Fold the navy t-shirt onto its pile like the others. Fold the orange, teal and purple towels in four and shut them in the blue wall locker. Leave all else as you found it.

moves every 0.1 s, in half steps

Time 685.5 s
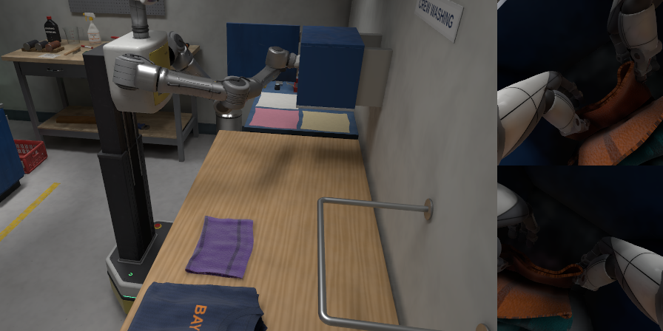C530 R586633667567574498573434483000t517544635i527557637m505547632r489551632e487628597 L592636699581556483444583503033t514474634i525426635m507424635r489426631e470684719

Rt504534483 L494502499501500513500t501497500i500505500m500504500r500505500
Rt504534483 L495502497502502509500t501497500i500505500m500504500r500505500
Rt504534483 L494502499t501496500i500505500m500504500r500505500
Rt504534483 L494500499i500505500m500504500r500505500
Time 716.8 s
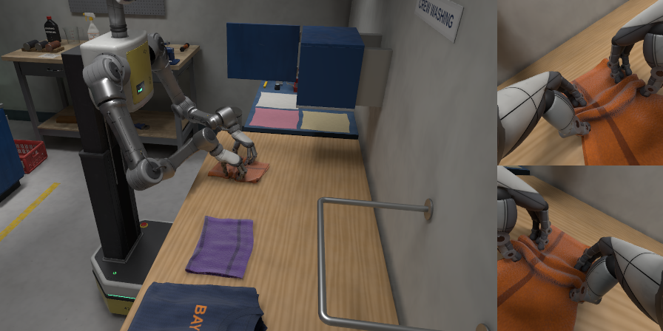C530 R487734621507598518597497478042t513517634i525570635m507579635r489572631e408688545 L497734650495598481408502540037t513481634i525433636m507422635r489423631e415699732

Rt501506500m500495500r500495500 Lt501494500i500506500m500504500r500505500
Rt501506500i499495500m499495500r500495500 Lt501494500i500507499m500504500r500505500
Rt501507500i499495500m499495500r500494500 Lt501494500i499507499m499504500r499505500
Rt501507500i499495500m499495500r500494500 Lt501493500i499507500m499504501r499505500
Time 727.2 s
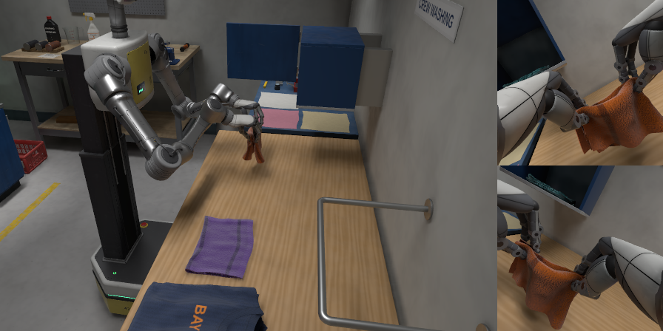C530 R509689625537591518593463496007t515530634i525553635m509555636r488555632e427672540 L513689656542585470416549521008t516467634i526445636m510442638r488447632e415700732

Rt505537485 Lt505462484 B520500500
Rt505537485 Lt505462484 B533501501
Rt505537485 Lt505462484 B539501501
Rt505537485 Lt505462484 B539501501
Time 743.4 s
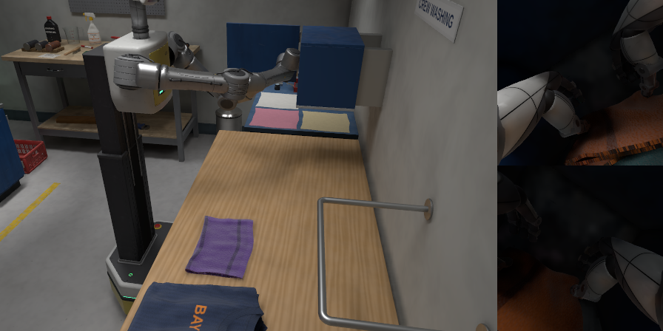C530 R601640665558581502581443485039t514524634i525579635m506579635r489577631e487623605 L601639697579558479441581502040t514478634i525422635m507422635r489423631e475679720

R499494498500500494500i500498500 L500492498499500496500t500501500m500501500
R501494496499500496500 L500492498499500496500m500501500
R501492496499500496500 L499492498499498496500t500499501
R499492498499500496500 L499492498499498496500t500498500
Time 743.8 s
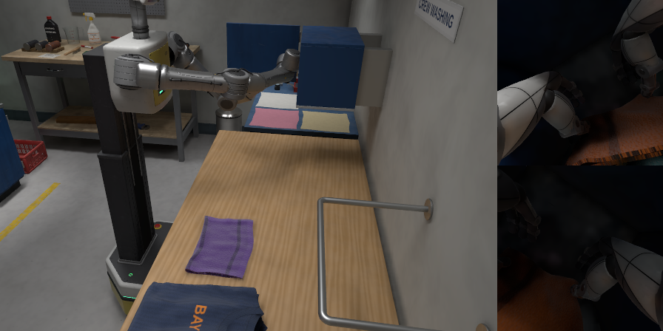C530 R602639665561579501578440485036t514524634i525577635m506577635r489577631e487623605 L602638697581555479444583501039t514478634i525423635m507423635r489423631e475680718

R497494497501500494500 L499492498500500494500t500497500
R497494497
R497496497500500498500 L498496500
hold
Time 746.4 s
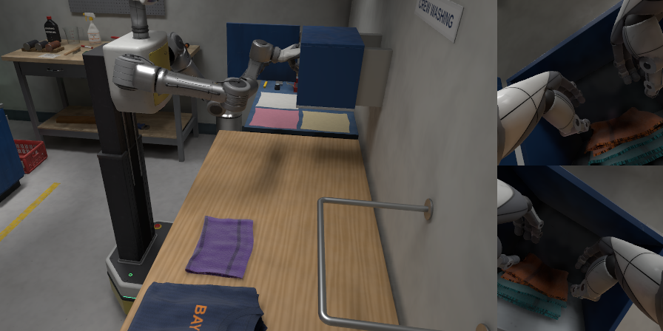C530 R566628667564577502576437485036t514525634i525577635m506577635r489577631e488627587 L570628698583551479448585500036t514476634i525423635m507423635r489423631e460690723

R423494485499502504500 L425492485
R432496485e498510485 L430494484
R440498485e498506483 L440496485
R458498487500500502500 L456496487
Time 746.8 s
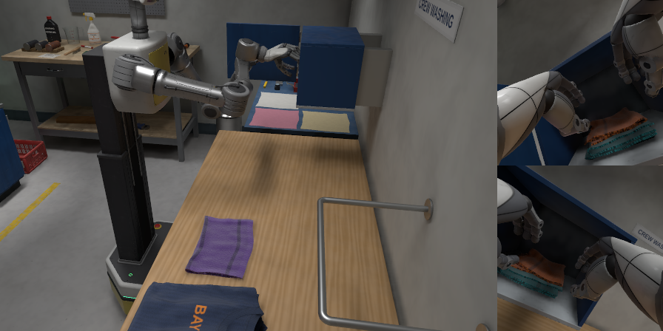C530 R551627664563578502577438485036t514525634i525577635m506577635r489577631e488630584 L556627696583552480447585500036t514476634i525423635m507423635r489423631e454694723

R473498491 L474496489
R486498497 L487498495
hold
R496498499
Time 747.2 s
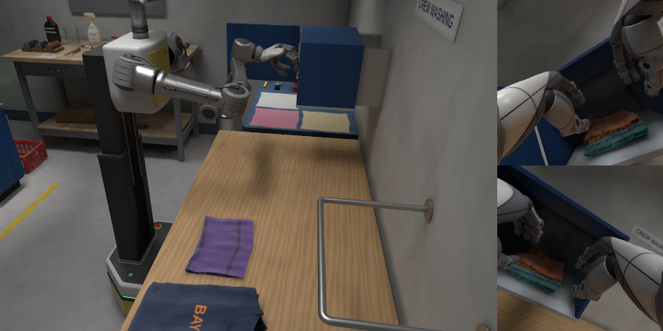C530 R548627663562578502578439485036t514525634i525577635m506577635r489577631e487631583 L553627694583552479447585501036t514476634i525423635m507423635r489423631e453694723

hold
R495498497 L495498497500502500500
R490502491500498500500 L490500491501504502500
R479504484500496502500 L481504485501506502500
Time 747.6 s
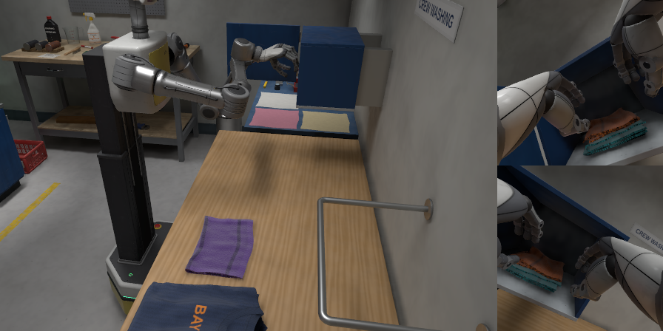C530 R547627663562578502578439485036t514525634i525577635m506577635r489577631e487631582 L552627694582553478446584502036t514476634i525423635m507423635r489423631e452694724

R464510470501494502500 L466510473503510505500
R452516455501490504500 L452516461504514507500
R447524441500488506500e483530428 L447520448504518509500
R449528432502488507500e477528418 L453526439506520510500
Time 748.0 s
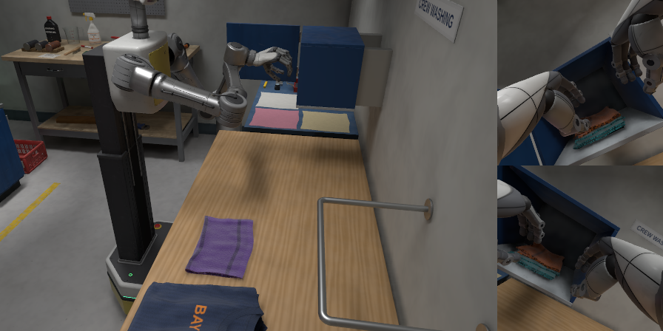C530 R538631655560580506580441490036t514525634i525577635m506577635r489577631e485637571 L543631686577557472443582509036t514476634i525423635m507423635r489423631e449696726

R460532428502492509500 L466528432505518514500
R469532426502498509500 L477530428504512516500
R474534423502502509500 L481532427504508517500
R474534421504504509500e463526427 L482532423504508517500
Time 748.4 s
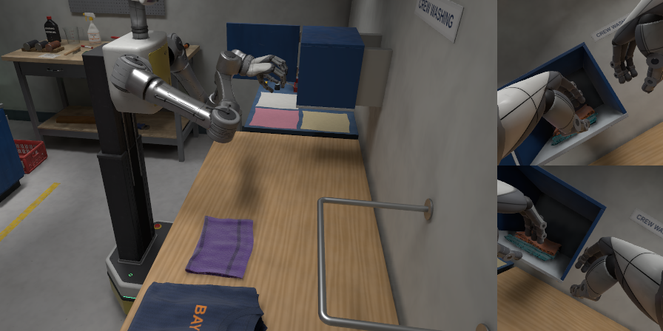C530 R531638640555583510584446492036t514525634i525577635m506577635r489577631e478644555 L537638671568566467436575517036t514476634i525423635m507423635r489423631e449697721

R475534419503502511500 L483532419504508516500
R477536418501502511500 L484534418502508515500
R480538417502502509500e445520422 L486534416502510517500e519492480
R482538417502502509500e440514419 L488536417504510517500e524488485
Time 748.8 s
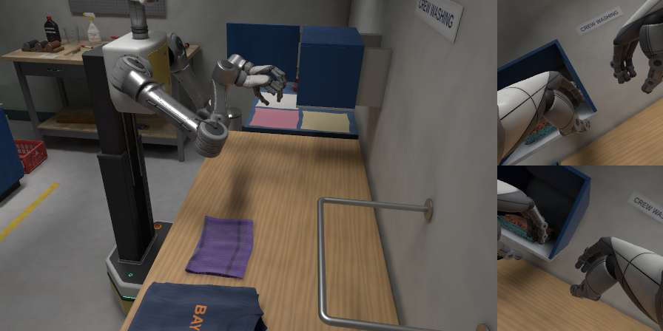C530 R526646622549587511587452489036t514525634i525577635m506577635r489577631e468649538 L534646653557574465428566523036t514476634i525423635m507423635r489423631e452697712

R486536422502502509500e440510427 L490534425504508516500e523490483
R490532432500502508500e445508439 L490530432503506513500e525488492
R492522451501502504500e459504457 L494520451502504509500e521488499
R495512472501502502500 L495512472e512494495
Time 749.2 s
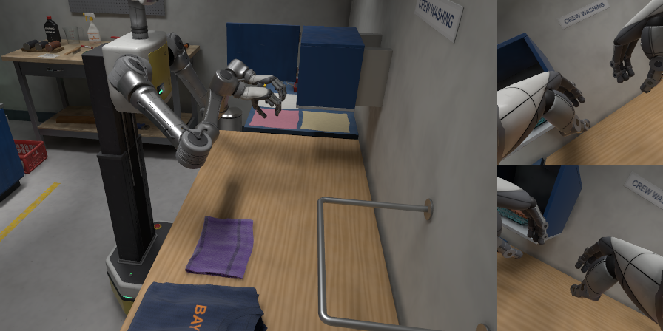C530 R524653607544589512589457488036t514525634i525577635m506577635r489577631e456651525 L532653639549580465424558528036t514476634i525423635m507423635r489423631e456695710

R497504489 L497506489500502502500
hold
hold
hold
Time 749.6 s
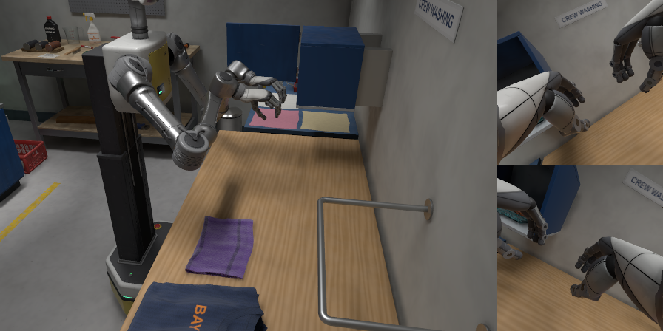C530 R524654606544589512590458487036t514525634i525577635m506577635r489577631e455651524 L532654637547581465423558528036t514476634i525423635m507423635r489423631e457695709

hold
hold
R499500504 L497498503
R500500506 L499500506
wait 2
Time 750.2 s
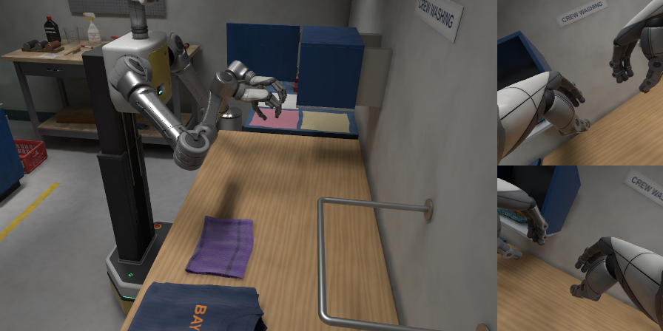C530 R524654606544589512590458487036t514525634i525577635m506577635r489577631e455651524 L532654638547581464423558528036t514476634i525423635m507423635r489423631e456695710

hold
R496504501t500499500i500501500m500501500r500501500 L496512499501502504500t500501500i500498500m500498500r500498500
R494512500500502500500t499496500i500504500m500504500r500504500 L497530497500504506500t499505500i500495500m500495500r500495500
R492524498500504502500t499493500i500508500m500507500r500508500 L499552498502506509500t499508500i500492500m500492500r500492500
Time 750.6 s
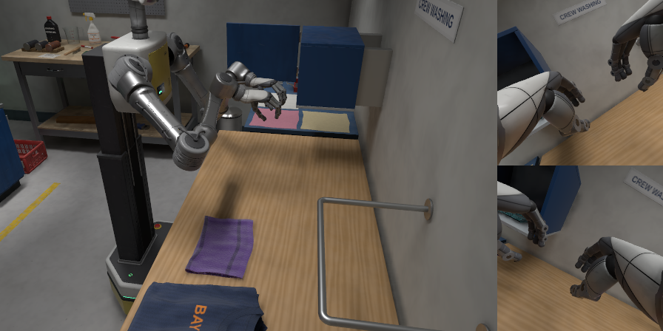C530 R524656606544589511590458487038t514523634i525578635m506578635r489579632e454652524 L532658637545582464422556530040t514477634i525421635m507421635r489421632e455695711

R490534498500504502500t498490500i500510500m500510500r500510500 L499572496505508514500t498510500i500490500m500490500r500490500
R488538497500504502500t498489499i500511500m500511500r500511500 L499582496507508514500t498511500i500489500m500489500r500489500
R488538497500504500500t498489499i500511500m500511500r500511500e484520500 L500584494505508514500t498511500i500489500m500489500r500489500
R488538497500506500500t498489500i500511500m500511500r500511500e484520500 L500582494504510516500t498511500i500489500m500489500r500489500
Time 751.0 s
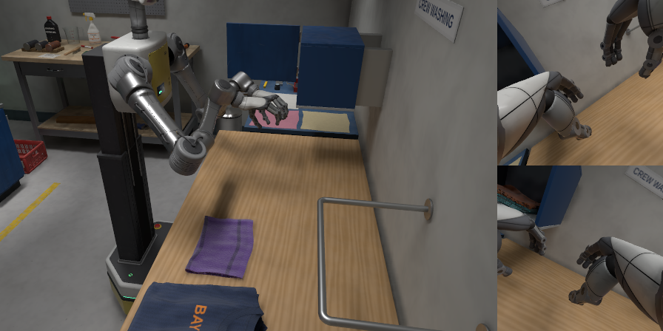C530 R522664605543590510590459484064t512511634i525591635m506591635r489592632e451657525 L532675636534587465419546536066t512490634i525408635m507408635r489407632e449698715

R488536497t498489500i500511500m500511500r500511500e483520502 L500578494504510516500t498511500i500489500m500489500r500489500
R490528498500504502500t498489500i500511500m500511500r500510500e487516501 L499560498503506511500t498511500i500489500m500489500r500489500
R494518499t498490500i500510500m500510500r500510500 L498540500502504507500t498510500i500492500m500491500r500491500
R496508499 L498518500i500495500
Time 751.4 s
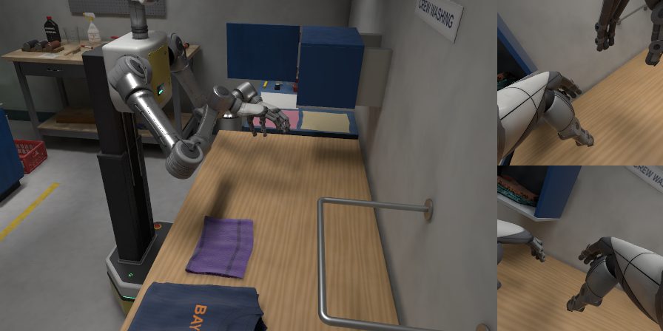C530 R521670605543590509589459481093t510497634i525606635m507605636r489606632e448660525 L531688635525591466418538542094t510504634i525394635m507394635r489393632e447698717

hold
R498498501 Li500499500
hold
B500500499
B500497493
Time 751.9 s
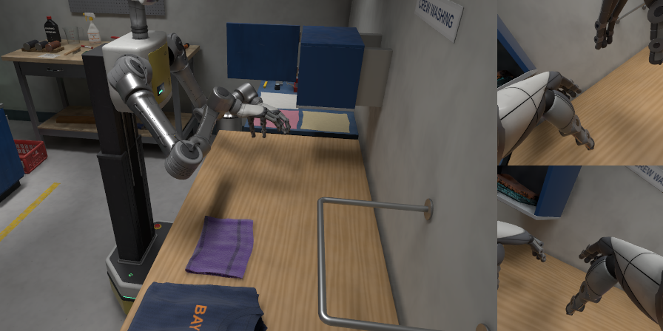C530 R521670604543590509589459481098t509494634i525609635m507608635r489609632e448661525 L532689635524591466418538542099t509507634i525391635m507392635r489391632e447698717

B500493482
B500488469
L498498493502500500500 B500483456
B500479445
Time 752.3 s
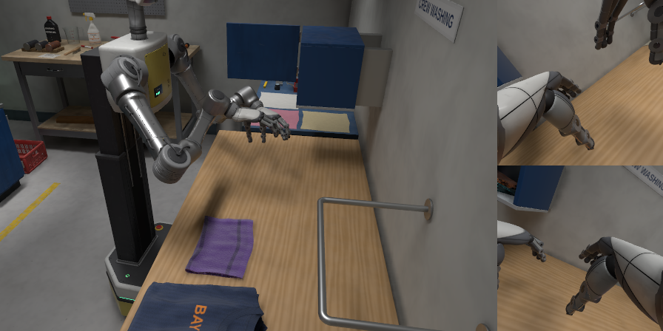C530 R516670589543590505588459474098t509494634i525609635m507608635r489609632e437661515 L529689618521591464421538549099t509507634i525391635m507392635r489391632e452698707

B499476436
B499474429
B498472425
B498471423
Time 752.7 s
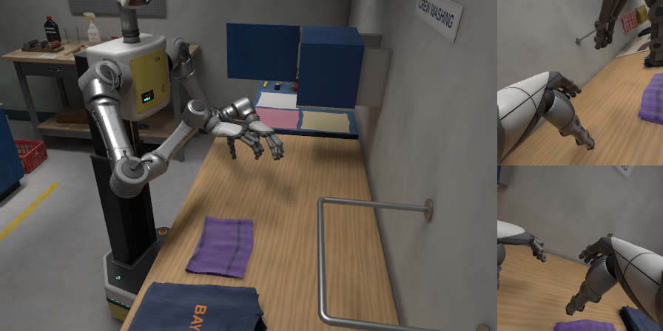C530 R498671551543590496580459456098t509494634i525609635m507608635r489609632e406661495 L518689577513591461433537564099t509507634i525391635m507392635r489391632e460698680

B499471424
B499472427
B499475433
B499478441
